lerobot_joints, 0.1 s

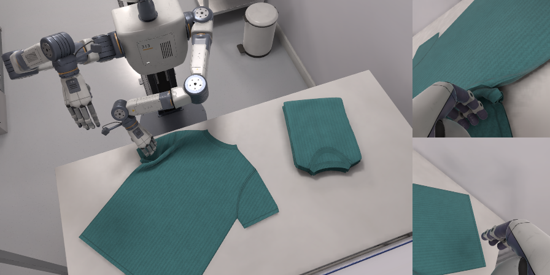R joints 140 56 -92 97 -82 98 -138, 479 -284 445, 0 0 -100, 100 0 0, 96, tips 15 -12 123, 21 106 124, 4 106 125, -13 107 122, -28 104 102. L joints 82 -19 -95 79 52 -106 120, 454 -194 29, 0 0 -100, -91 -42 0, 40, tips 15 -19 125, 21 -74 126, 4 -74 125, -12 -75 122, -27 -77 109. Torso joints 594. Base. Camera 1152 -85 1333, -45 12 -89, 32 95 -4
{"right_j1.pos": 140.1, "right_j2.pos": 55.9, "right_j3.pos": -92.1, "right_j4.pos": 97.3, "right_j5.pos": -81.5, "right_j6.pos": 97.8, "right_j7.pos": -138.2, "right_grip.pos": 100, "right_thumb_x.pos": 14.9, "right_thumb_y.pos": -12.0, "right_thumb_z.pos": 123.1, "right_index_x.pos": 21.1, "right_index_y.pos": 105.6, "right_index_z.pos": 124.2, "right_middle_x.pos": 3.9, "right_middle_y.pos": 106.3, "right_middle_z.pos": 125.3, "right_ring_x.pos": -12.6, "right_ring_y.pos": 106.7, "right_ring_z.pos": 121.6, "right_little_x.pos": -28.1, "right_little_y.pos": 104.4, "right_little_z.pos": 102.2, "left_j1.pos": 82.0, "left_j2.pos": -19.2, "left_j3.pos": -95.3, "left_j4.pos": 78.7, "left_j5.pos": 51.8, "left_j6.pos": -105.8, "left_j7.pos": 119.7, "left_grip.pos": 42, "left_thumb_x.pos": 15.3, "left_thumb_y.pos": -19.0, "left_thumb_z.pos": 124.8, "left_index_x.pos": 20.9, "left_index_y.pos": -74.1, "left_index_z.pos": 125.6, "left_middle_x.pos": 3.8, "left_middle_y.pos": -74.3, "left_middle_z.pos": 125.0, "left_ring_x.pos": -12.3, "left_ring_y.pos": -74.8, "left_ring_z.pos": 121.7, "left_little_x.pos": -27.4, "left_little_y.pos": -76.6, "left_little_z.pos": 109.2, "t1.pos": 594.4, "forward.pos": 0.0, "left.pos": 0.0, "turn_left.pos": 0.0}

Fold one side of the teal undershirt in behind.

{"right_j1.pos": 140.1, "right_j2.pos": 56.0, "right_j3.pos": -92.1, "right_j4.pos": 97.3, "right_j5.pos": -81.5, "right_j6.pos": 97.8, "right_j7.pos": -138.2, "right_grip.pos": 100, "right_thumb_x.pos": 14.9, "right_thumb_y.pos": -12.0, "right_thumb_z.pos": 123.1, "right_index_x.pos": 21.1, "right_index_y.pos": 105.6, "right_index_z.pos": 124.3, "right_middle_x.pos": 3.9, "right_middle_y.pos": 106.3, "right_middle_z.pos": 125.3, "right_ring_x.pos": -12.6, "right_ring_y.pos": 106.7, "right_ring_z.pos": 121.6, "right_little_x.pos": -28.1, "right_little_y.pos": 104.3, "right_little_z.pos": 102.2, "left_j1.pos": 81.5, "left_j2.pos": -19.8, "left_j3.pos": -95.9, "left_j4.pos": 78.3, "left_j5.pos": 51.2, "left_j6.pos": -105.5, "left_j7.pos": 120.3, "left_grip.pos": 41, "left_thumb_x.pos": 15.3, "left_thumb_y.pos": -19.1, "left_thumb_z.pos": 124.8, "left_index_x.pos": 20.9, "left_index_y.pos": -73.5, "left_index_z.pos": 125.1, "left_middle_x.pos": 3.8, "left_middle_y.pos": -74.4, "left_middle_z.pos": 124.8, "left_ring_x.pos": -12.4, "left_ring_y.pos": -75.0, "left_ring_z.pos": 121.7, "left_little_x.pos": -27.5, "left_little_y.pos": -76.8, "left_little_z.pos": 109.0, "t1.pos": 594.4, "forward.pos": 0.0, "left.pos": 0.0, "turn_left.pos": 0.0}
